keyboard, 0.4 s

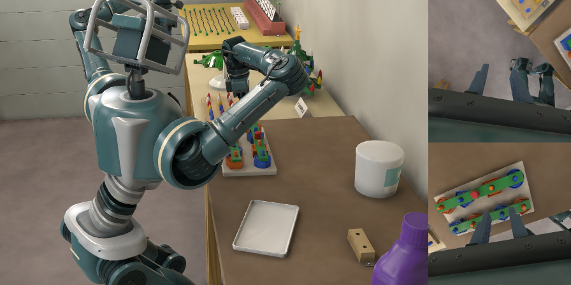R 88 688 1589, 16 99 -2, -7 -1 -100, 33. L -188 579 1955, -1 100 0, 59 0 -81, 40. Base. Camera 862, -1 45 89, 100 1 0

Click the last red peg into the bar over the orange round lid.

esc
